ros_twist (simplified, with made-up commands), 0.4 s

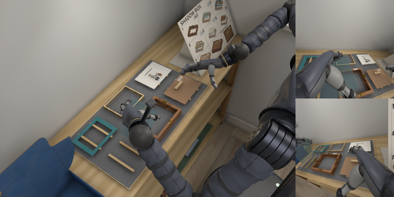R 433 -63 918, -1 82 -57, 100 1 0, 96, tips 15 -36 106, 21 130 107, 4 130 108, -13 131 105, -31 125 83. L 507 228 980, 5 -76 -64, -100 -4 -2, 96, tips 15 18 119, 21 -112 121, 4 -111 123, -13 -112 119, -28 -102 103. Camera 93 712 1789, 41 -51 -76, -81 -59 -4

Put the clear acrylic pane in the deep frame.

right_twist: {linear: {x: 0.000, y: 0.000, z: 0.000}, angular: {x: 0.00, y: 0.00, z: 0.00}}
right_gripper: {position: 0.096}
right_thumb: {thumb_x: 0.000, thumb_y: 0.000, thumb_z: 0.000}
right_index: {index_x: 0.000, index_y: 0.000, index_z: 0.000}
right_middle: {middle_x: 0.000, middle_y: 0.000, middle_z: 0.000}
right_ring: {ring_x: 0.000, ring_y: 0.000, ring_z: 0.000}
right_little: {little_x: 0.000, little_y: 0.000, little_z: 0.000}
left_twist: {linear: {x: -0.003, y: -0.182, z: -0.009}, angular: {x: 0.00, y: -0.06, z: -0.02}}
left_gripper: {position: 0.096}
left_thumb: {thumb_x: -0.003, thumb_y: 0.003, thumb_z: -0.001}
left_index: {index_x: 0.000, index_y: 0.000, index_z: 0.000}
left_middle: {middle_x: 0.000, middle_y: 0.003, middle_z: 0.001}
left_ring: {ring_x: 0.002, ring_y: -0.001, ring_z: -0.001}
left_little: {little_x: 0.000, little_y: 0.000, little_z: 0.000}
